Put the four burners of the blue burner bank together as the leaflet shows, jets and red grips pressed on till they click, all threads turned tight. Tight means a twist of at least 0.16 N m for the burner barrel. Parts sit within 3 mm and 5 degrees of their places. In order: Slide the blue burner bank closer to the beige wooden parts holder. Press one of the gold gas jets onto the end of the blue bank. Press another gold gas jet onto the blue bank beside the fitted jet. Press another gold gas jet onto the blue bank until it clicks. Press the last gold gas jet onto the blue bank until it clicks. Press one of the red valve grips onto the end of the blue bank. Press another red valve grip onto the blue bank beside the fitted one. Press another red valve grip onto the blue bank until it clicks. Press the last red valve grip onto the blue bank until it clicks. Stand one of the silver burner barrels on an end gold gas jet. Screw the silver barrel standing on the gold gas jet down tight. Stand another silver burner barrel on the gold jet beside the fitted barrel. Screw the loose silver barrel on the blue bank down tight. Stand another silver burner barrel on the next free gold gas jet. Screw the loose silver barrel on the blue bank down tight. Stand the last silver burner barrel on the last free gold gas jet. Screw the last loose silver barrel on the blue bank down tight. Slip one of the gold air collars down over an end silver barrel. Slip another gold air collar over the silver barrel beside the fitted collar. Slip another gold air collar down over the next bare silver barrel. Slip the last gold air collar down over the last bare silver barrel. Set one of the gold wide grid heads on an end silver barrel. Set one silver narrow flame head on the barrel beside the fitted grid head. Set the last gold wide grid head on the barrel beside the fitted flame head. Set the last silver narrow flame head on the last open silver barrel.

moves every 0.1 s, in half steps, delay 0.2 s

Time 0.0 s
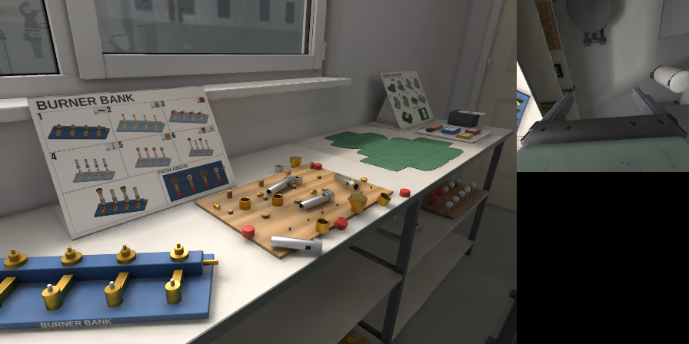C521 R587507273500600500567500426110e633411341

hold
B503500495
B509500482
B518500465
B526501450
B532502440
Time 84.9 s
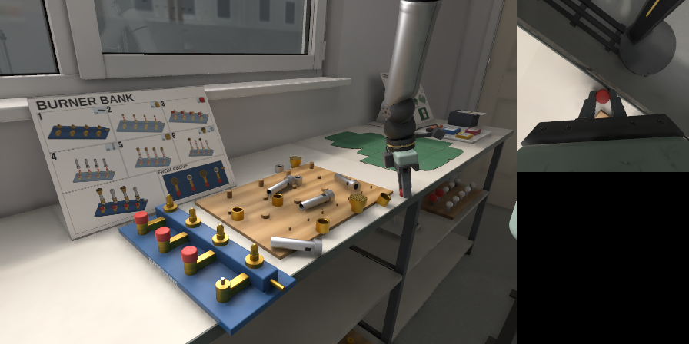C521 R600585439524597497486500401024e582446404

R485452487
R465430468
R445426449
R427438435
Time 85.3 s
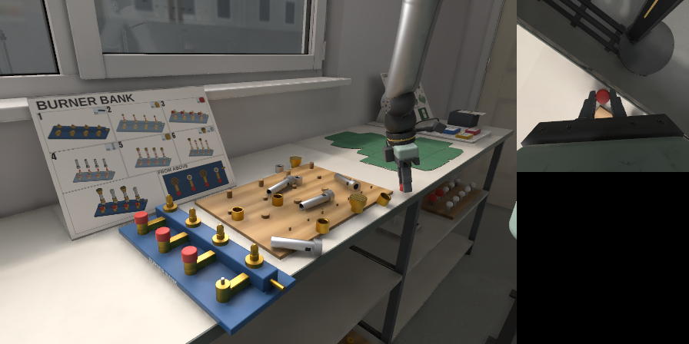C521 R597578437524597497486500401024e582438396

R417452429
R412460422
R411468420
R409474421
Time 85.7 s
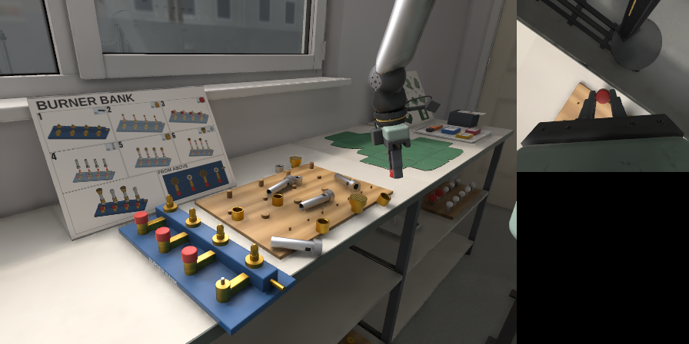C521 R581564422524597497486500401024e579429377

R409480421
R409484419
R409486419
R409488419
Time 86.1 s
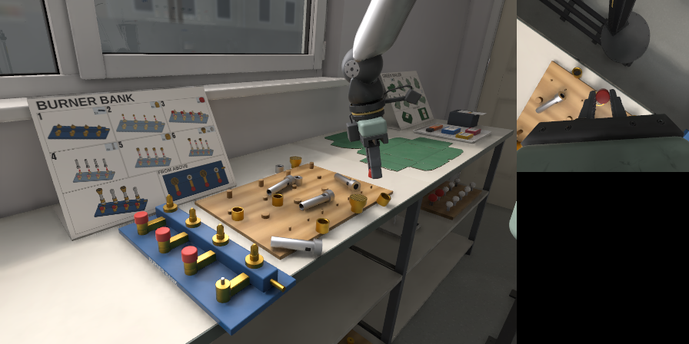C521 R561559405524597497486500401024e575427364

R408492418
R408496418
R409498419
R409500419e467524454
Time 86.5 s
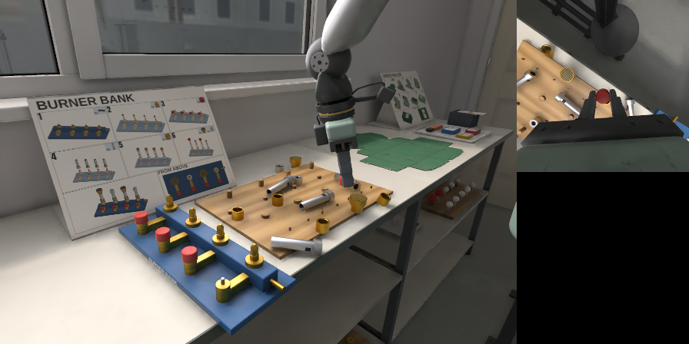C521 R540557386524597497486500401024e570429353

R409502419
R408504418
R409508419
R409512419
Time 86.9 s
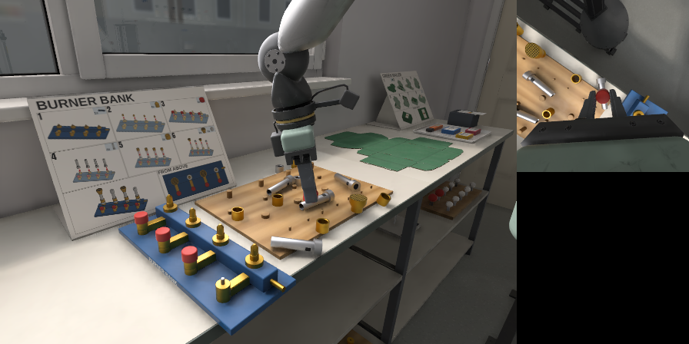C521 R519557368524597497486500401024e562435344

R409518421
R410524423
R424536434
R449550453499500503500
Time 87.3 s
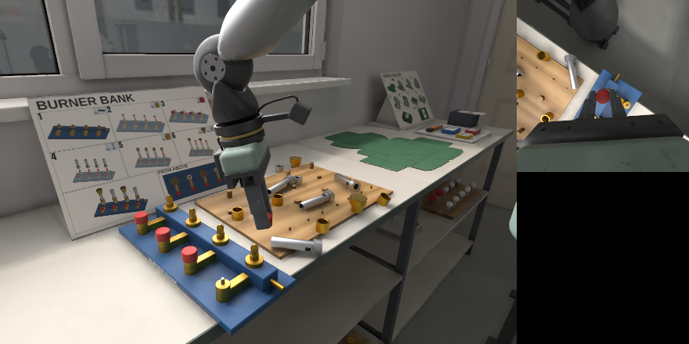C521 R499560350524597497486500401024e552447336

R472550473
R489538492
R498522501
R499508503
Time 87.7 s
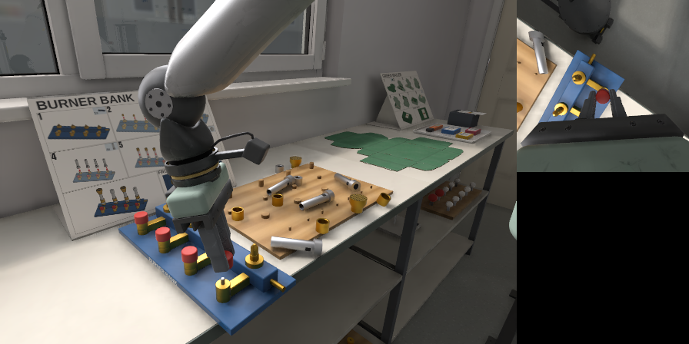C521 R489570341524597497486500401024e546457333

hold
hold
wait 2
R501504502
R501508502
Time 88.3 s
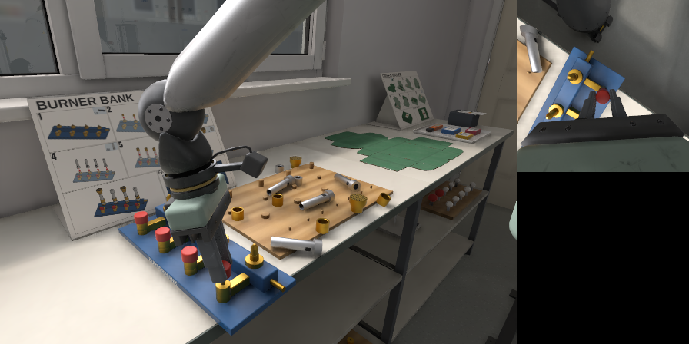C521 R489571341523597496486500401024e545458334

R502514499
R502518499
R500524500
R498526501
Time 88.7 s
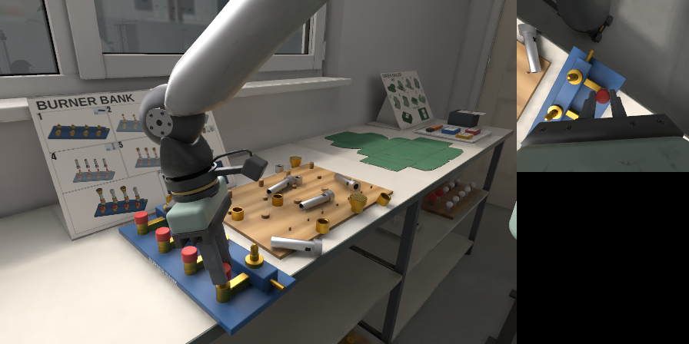C521 R489574341523597496486500401024e545460334

R501526502
R501532502
R502532504
hold
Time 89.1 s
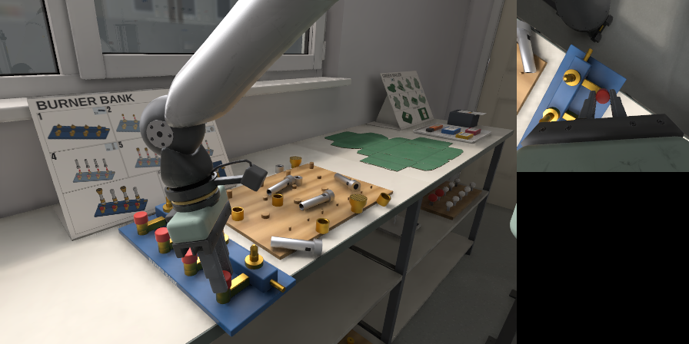C521 R489576341524597497486500401024e543461333

hold
R501518502
R500504500500500500514
R500500500
hold
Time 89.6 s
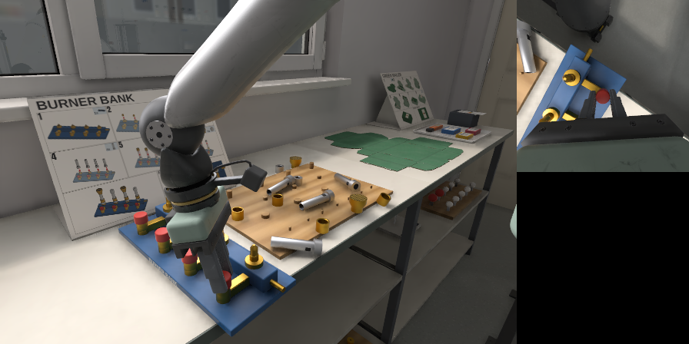C521 R489576341524597496486500401027e544461334

hold
R498496501
R498480501
R502460504499500498500
